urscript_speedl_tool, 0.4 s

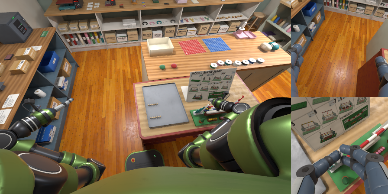R 495 692 381, 30 76 58, 91 -4 -41, 0, tips 0 -6 145, 12 9 146, -12 8 146. L -456 495 253, -27 58 77, 95 0 33, 126, tips 0 75 145, 12 -74 147, -12 -74 147. Base. Camera 954, 0 86 51, 100 0 0

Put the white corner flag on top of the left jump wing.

speedl(in_tool([-0.018, 0.002, 0.025, 0.02, 0.00, 0.05]), a=5) # right
rq_move(255) # right
set_thumb([0.000, -0.002, 0.001]) # right
set_index([0.000, -0.003, -0.002]) # right
set_middle([0.000, 0.000, 0.000]) # right
speedl(in_tool([0.000, 0.000, 0.000, 0.00, 0.00, 0.00]), a=5) # left
rq_move(0) # left
set_thumb([0.000, 0.000, 0.000]) # left
set_index([0.000, 0.000, 0.000]) # left
set_middle([0.000, 0.000, 0.000]) # left
set_base([0.000, 0.000, 0.000])
